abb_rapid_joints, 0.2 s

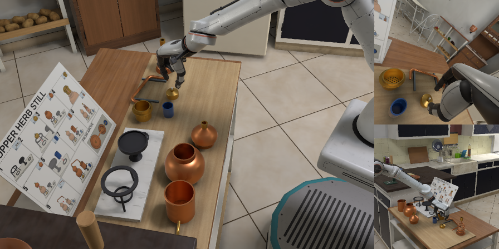R joints -14 34 94 -51 27 56, 766 127 856, 3 -1 -100, 98 -21 3, 23, tips 22 35 176, 22 98 178, 9 62 106, -14 57 94, -31 56 85. Torso joints 468. Camera 59 1012 1788, 41 -56 -72, -82 -56 -3
MoveAbsJ [-13.6,33.6,93.7,-51.2,26.8,55.8], vmax, fine, tool0;
g_MoveTo 23.4;
Set_thumb [21.7,35.3,176.3];
Set_index [21.7,98.1,178.2];
Set_middle [8.9,61.9,105.6];
Set_ring [-14.1,56.9,94.1];
Set_little [-30.6,55.7,84.9];
Set_torso [467.7];

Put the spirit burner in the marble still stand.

MoveAbsJ [-13.6,33.6,93.7,-51.2,26.8,55.9], vmax, fine, tool0;
g_MoveTo 20.5;
Set_thumb [21.7,38.3,176.3];
Set_index [21.7,94.1,178.2];
Set_middle [8.8,61.8,105.1];
Set_ring [-13.8,57.1,94.4];
Set_little [-30.3,55.8,85.0];
